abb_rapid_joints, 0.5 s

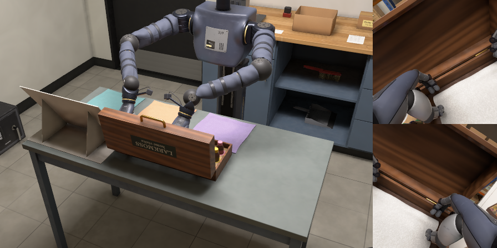R joints 82 26 -96 66 -113 45 -130, 718 -114 876, -1 18 -98, 100 7 0, 35, tips 15 23 124, 24 71 125, 6 74 126, -10 40 66, -21 39 60. L joints 87 22 -104 71 60 -48 73, 704 82 874, 2 -17 -99, -100 -8 0, 33, tips 15 -23 125, 24 -71 125, 6 -72 126, -10 -40 66, -22 -39 60. Torso joints 671. Base. Camera 1839 814 1885, -72 -42 -56, -49 87 -1
T_ROB_R: MoveAbsJ [82.0,25.9,-95.6,65.5,-112.9,44.6,-130.4], vmax, fine, tool0;
T_ROB_R: g_MoveTo 34.7;
T_ROB_R: Set_thumb [15.3,22.8,124.0];
T_ROB_R: Set_index [23.5,70.8,125.3];
T_ROB_R: Set_middle [6.2,74.2,125.8];
T_ROB_R: Set_ring [-9.7,40.0,65.7];
T_ROB_R: Set_little [-20.9,39.5,59.8];
T_ROB_L: MoveAbsJ [86.6,22.3,-104.4,70.6,59.6,-47.9,72.6], vmax, fine, tool0;
T_ROB_L: g_MoveTo 33.4;
T_ROB_L: Set_thumb [14.9,-23.0,124.7];
T_ROB_L: Set_index [23.6,-70.6,125.3];
T_ROB_L: Set_middle [6.3,-72.3,125.8];
T_ROB_L: Set_ring [-10.3,-40.2,66.1];
T_ROB_L: Set_little [-21.7,-38.8,59.6];
Set_torso [670.7];
Set_base [0.0,0.0,0.0];

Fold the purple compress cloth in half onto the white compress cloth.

T_ROB_R: MoveAbsJ [87.0,30.3,-94.7,75.5,-113.0,50.7,-126.3], vmax, fine, tool0;
T_ROB_R: g_MoveTo 54.9;
T_ROB_R: Set_thumb [15.3,11.8,124.0];
T_ROB_R: Set_index [23.5,81.8,125.3];
T_ROB_R: Set_middle [6.6,82.1,125.0];
T_ROB_R: Set_ring [-9.8,39.9,65.5];
T_ROB_R: Set_little [-20.3,39.7,60.5];
T_ROB_L: MoveAbsJ [91.8,26.3,-102.9,79.9,61.2,-53.9,74.4], vmax, fine, tool0;
T_ROB_L: g_MoveTo 56.0;
T_ROB_L: Set_thumb [14.9,-11.0,124.7];
T_ROB_L: Set_index [23.6,-82.6,125.3];
T_ROB_L: Set_middle [6.3,-82.8,125.1];
T_ROB_L: Set_ring [-10.4,-40.2,66.3];
T_ROB_L: Set_little [-21.0,-38.9,59.1];
Set_torso [672.6];
Set_base [-0.1,0.0,0.0];
